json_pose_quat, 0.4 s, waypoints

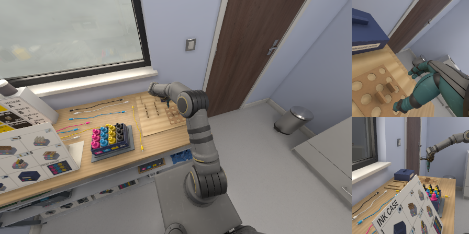R 573 -48 134, 1 -8 -100, 17 -98 8, 66, tips 12 0 105, 20 78 105, 5 79 105. Base. Camera 12 133 712, 59 -21 -78, -33 -94 0
{"arm": {"position": [0.573, -0.048, 0.134], "rotation": [0.040, 0.996, 0.083, 0.003], "gripper": 0.066, "thumb": [0.012, 0.000, 0.105], "index": [0.020, 0.078, 0.105], "middle": [0.005, 0.079, 0.105]}, "base": [0.000, 0.000, 0.000]}

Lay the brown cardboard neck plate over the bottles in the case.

{"arm": {"position": [0.579, -0.065, 0.055], "rotation": [0.041, 0.999, -0.004, 0.001], "thumb": [0.013, 0.001, 0.105], "middle": [0.005, 0.077, 0.105]}}
